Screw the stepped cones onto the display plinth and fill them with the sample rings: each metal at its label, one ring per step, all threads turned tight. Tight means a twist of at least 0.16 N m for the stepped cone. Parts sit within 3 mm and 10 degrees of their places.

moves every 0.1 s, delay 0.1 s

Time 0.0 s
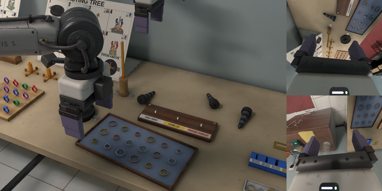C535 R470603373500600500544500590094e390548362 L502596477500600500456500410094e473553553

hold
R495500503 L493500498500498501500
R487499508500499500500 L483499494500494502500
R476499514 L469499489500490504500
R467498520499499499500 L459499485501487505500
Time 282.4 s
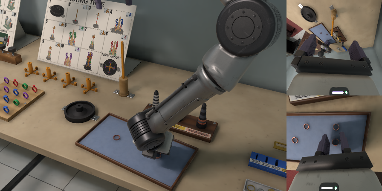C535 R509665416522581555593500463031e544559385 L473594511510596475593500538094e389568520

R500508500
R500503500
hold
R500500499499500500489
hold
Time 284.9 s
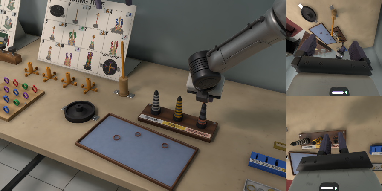C535 R545639446522581554593500463023e578537394 L473594511510596475593500538094e389568520

hold
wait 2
R500506500499500501500
R500513501497500502500
R500519502494500502500
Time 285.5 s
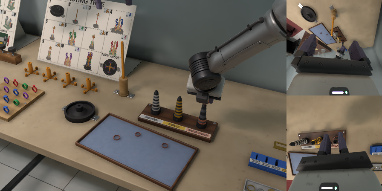C535 R545641446521582553593500463023e578538394 L473594511510596475593500538094e389568520

R500522502493500503500
R500520501493500503500
R501515500495500502500
R500510500497500501500
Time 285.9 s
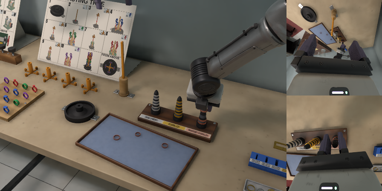C535 R545650446518587545593500463023e576542397 L473594511510596475593500538094e389568520

R500507500
R500504500501500499500
R500502499504500498500
R500502499510500496500
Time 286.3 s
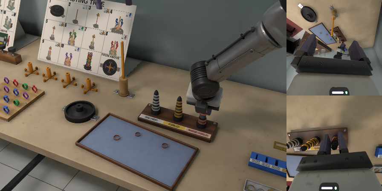C535 R545652446519587546593500463023e574545397 L473594511510596475593500538094e389568520

R500502499514500495490
R500503499511500496490
R500504500505500498490
R500503500
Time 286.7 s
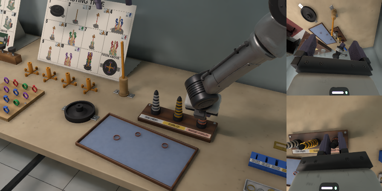C535 R545654446523578558593500463023e569548394 L473594511510596475593500538094e389568520

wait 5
R500500500500500500510
hold
hold
hold
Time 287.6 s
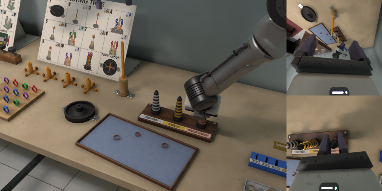C535 R545654446523578558593500463025e569548394 L473594511510596475593500538094e389568520

hold
hold
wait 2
R497499491
R492498481
